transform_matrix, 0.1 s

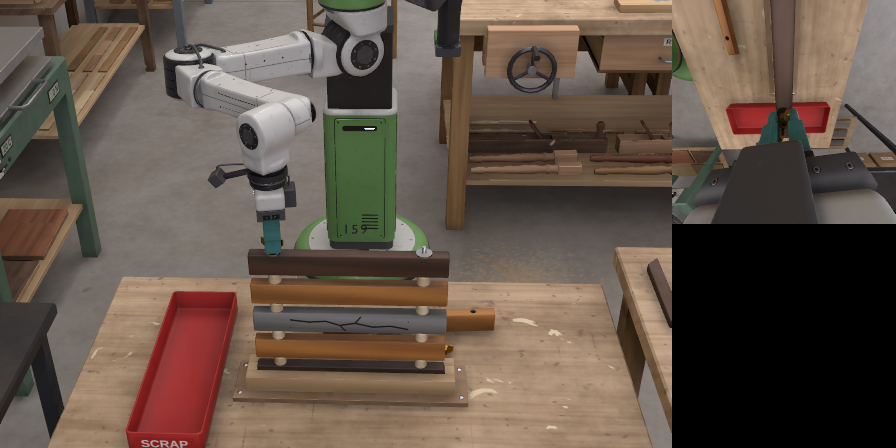R 831 -125 1072, 0 0 -100, 99 17 0, 16. Base. Camera 2206 87 1967, -85 -6 -53, -6 100 -2
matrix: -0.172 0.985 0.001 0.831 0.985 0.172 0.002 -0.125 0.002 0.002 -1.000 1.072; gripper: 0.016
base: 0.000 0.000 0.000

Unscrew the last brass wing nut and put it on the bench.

matrix: -0.594 0.805 0.000 0.831 0.805 0.594 0.003 -0.125 0.002 0.002 -1.000 1.073; gripper: 0.000
